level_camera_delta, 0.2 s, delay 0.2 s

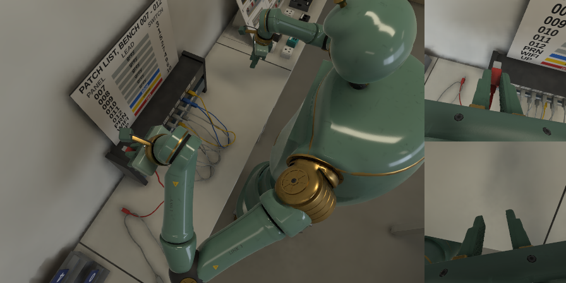R 158 843 748, -17 98 1, 5 0 100, 33. L -216 603 245, -69 67 25, 40 6 92, 14. Base. Camera 998, -2 91 41, 100 2 0

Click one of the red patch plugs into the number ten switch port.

R500500500500500500500 L510413517494500486486 B500500500
